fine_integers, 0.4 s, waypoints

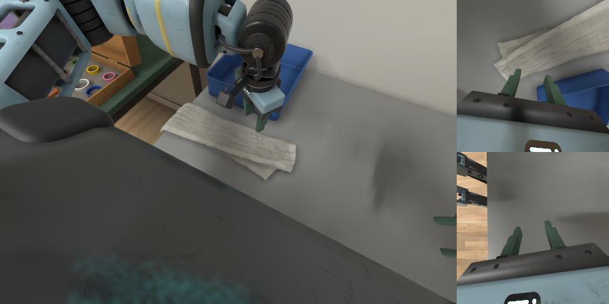R 386 -316 141, -8 50 -86, 99 17 0, 47. L 457 115 160, 9 -1 -100, 55 83 4, 47. Base. Head 29 60. Camera 168 32 505, 44 24 -87, 48 -88 0
38638,-31635,14138,-17445,-20644,-4730,4665,45726,11540,16006,8835,29220,247,4729,0,0,0,4977,10509

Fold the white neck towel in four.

38630,-31633,14123,-17449,-20649,-4719,4665,42139,24584,16064,15101,26736,-339,4729,-16,-3,0,4954,10499
